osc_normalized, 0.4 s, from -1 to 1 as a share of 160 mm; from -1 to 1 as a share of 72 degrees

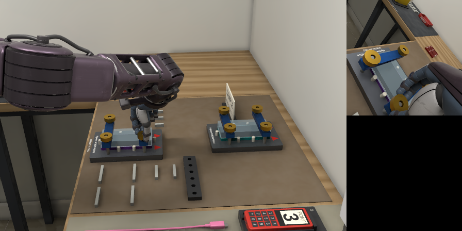R 451 -223 66, 0 -1 -100, 0 100 -1, 23, tips 13 22 105, 20 57 106, 5 57 106, -8 33 56, -18 33 50. Base. Camera 190 -968 537, 36 80 -48, 91 -42 -2

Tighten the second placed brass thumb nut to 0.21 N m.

[0.000, 0.000, 0.000, 0.000, 0.000, 0.000, 0.92, 0.023, 0.187, -0.092, -0.011, -0.085, -0.035, -0.006, -0.083, -0.042, 0.000, 0.000, -0.016, 0.005, 0.000, -0.016, 0.000, 0.000, 0.000]
